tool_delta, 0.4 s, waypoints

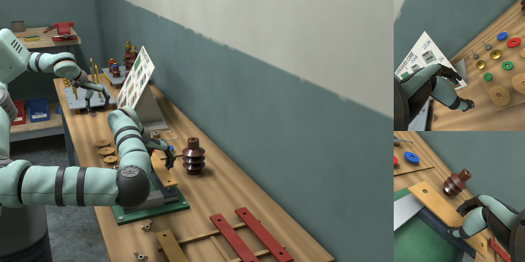R -125 616 1139, 2 100 2, 93 -2 37, 34, tips 12 16 104, 18 62 105, 3 63 105. L -378 542 1478, 0 100 0, -80 0 -59, 53, tips 13 -7 104, 17 -72 105, 3 -72 105. Base. Camera 1493, -1 40 92, 100 2 0

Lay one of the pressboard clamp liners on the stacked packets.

R500500508500500500485t502525493i499484496m500492498 L500500500500500500501t500500500i500500500m500500500
